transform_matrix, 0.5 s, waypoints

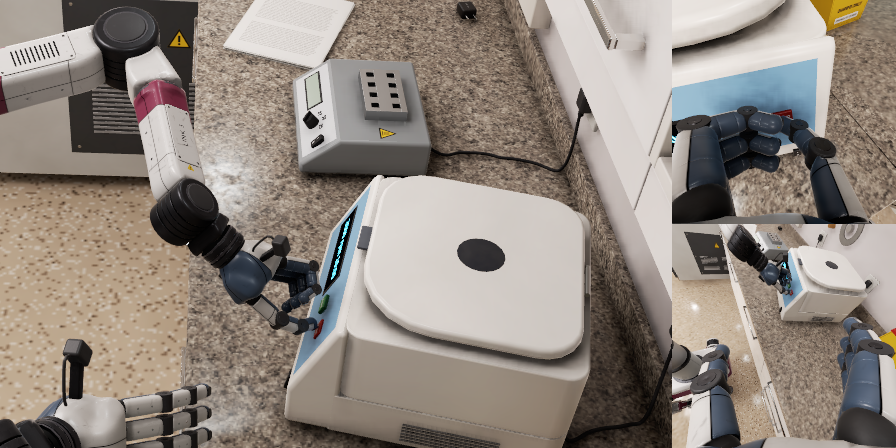R 418 -332 365, 44 73 -52, 90 -33 29, 126, tips 0 -75 145, 23 74 147, 0 74 147, -23 74 147. L 635 3 154, 75 -31 -58, -47 -87 -14, 0, tips 0 -1 145, 23 -11 109, 0 -11 109, -23 -11 109. Camera 480 -1095 1293, 12 75 -65, 99 -7 10
right matrix: -0.040 0.897 0.440 0.418 0.592 -0.334 0.734 -0.332 0.805 0.290 -0.518 0.365; gripper: 0.126; thumb: 0.000 -0.075 0.145; index: 0.023 0.074 0.147; middle: 0.000 0.074 0.147; ring: -0.023 0.074 0.147
left matrix: 0.466 -0.466 0.752 0.635 -0.378 -0.873 -0.307 0.003 0.800 -0.142 -0.583 0.154; gripper: 0.000; thumb: 0.000 -0.001 0.145; index: 0.023 -0.011 0.109; middle: 0.000 -0.011 0.109; ring: -0.023 -0.011 0.109

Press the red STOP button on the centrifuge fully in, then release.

right matrix: -0.040 0.897 0.440 0.419 0.592 -0.334 0.734 -0.332 0.805 0.290 -0.517 0.365
left matrix: 0.467 -0.465 0.752 0.625 -0.378 -0.874 -0.305 0.006 0.799 -0.142 -0.584 0.159; thumb: 0.000 0.000 0.146; middle: 0.000 -0.012 0.108
